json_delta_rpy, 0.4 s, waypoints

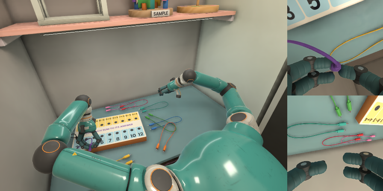R 573 -180 191, 66 20 -72, -1 97 26, 22, tips 0 -20 129, 12 19 131, -12 19 131. L 489 346 107, -35 17 -92, -65 -75 11, 6, tips 0 13 130, 12 -12 131, -12 -8 130. Base. Camera -77 373 716, 72 -44 -54, -55 -84 -4

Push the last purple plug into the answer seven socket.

{"right": {"position": {"x": 0.1, "y": 0.1, "z": 0.4}, "thumb": {"thumb_x": 0.0, "thumb_y": 0.8, "thumb_z": -0.6}, "index": {"index_x": 0.0, "index_y": 0.3, "index_z": 0.1}, "middle": {"middle_x": 0.0, "middle_y": 0.3, "middle_z": 0.1}}, "left": {"position": {"x": 14.2, "y": -12.4, "z": 10.6}, "rotation": {"roll": -3.7, "pitch": 1.3, "yaw": -30.9}, "grip": 0.02, "thumb": {"thumb_x": 0.0, "thumb_y": -1.7, "thumb_z": -1.0}, "index": {"index_x": 0.0, "index_y": 3.1, "index_z": -1.2}, "middle": {"middle_x": 0.0, "middle_y": -0.5, "middle_z": 0.3}}}
